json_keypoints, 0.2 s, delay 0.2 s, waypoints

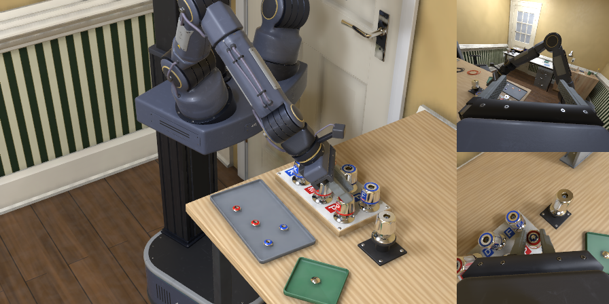R 594 -270 90, 55 34 -76, 53 -85 0, 28. L 308 33 390, 6 -100 -7, -99 -7 13, 110. Camera 1257 -1405 1145, -54 60 -59, 76 65 -2
{"right": {"points": [528.3, -311.4, 181.4, 581.0, -250.0, 89.6, 606.7, -290.6, 89.7]}, "left": {"points": [300.6, 152.3, 398.2, 243.4, 28.3, 398.1, 372.0, 37.2, 381.6]}}

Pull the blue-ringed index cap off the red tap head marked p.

{"right": {"points": [530.1, -311.0, 184.0, 589.0, -262.0, 91.1, 599.8, -278.9, 91.2]}, "left": {"points": [300.8, 152.8, 398.3, 243.6, 28.9, 398.1, 372.3, 37.7, 381.7]}}
